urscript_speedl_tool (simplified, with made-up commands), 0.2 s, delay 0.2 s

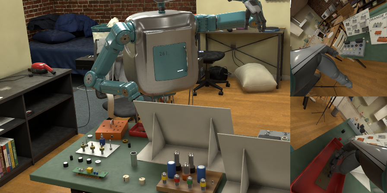R -14 770 1862, -2 100 -6, 93 -1 -38, 30, tips 15 25 124, 24 69 125, 6 70 125. L 515 314 1960, 0 100 0, -41 0 91, 96, tips 15 12 123, 21 -106 124, 4 -106 125. Base. Camera 807, -2 31 95, 100 6 0

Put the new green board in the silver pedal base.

right: speedl(in_tool([-0.101, -0.086, -0.097, 0.01, 0.02, 0.17]), a=5)
right: rq_move(174)
right: set_thumb([0.000, 0.000, 0.000])
right: set_index([0.000, 0.000, 0.000])
right: set_middle([0.000, 0.000, 0.000])
left: speedl(in_tool([0.000, 0.000, 0.000, 0.00, 0.00, 0.00]), a=5)
left: rq_move(0)
left: set_thumb([0.000, 0.000, 0.000])
left: set_index([0.000, 0.000, 0.000])
left: set_middle([0.000, 0.000, 0.000])
set_base([0.000, 0.000, 0.00])
